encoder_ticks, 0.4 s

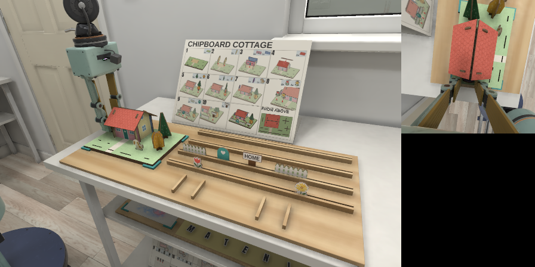R joints 42 33 137 -3 9 52, 414 -345 53, 0 -1 -100, -100 0 0, 43. Torso joints 18. Base. Camera -94 -961 382, 77 43 -47, 46 -89 -6
2522,2422,3611,2011,2155,2638,43,18,0,0,2048

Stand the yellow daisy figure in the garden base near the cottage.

2522,2408,3609,2015,2172,2634,43,18,0,0,2048
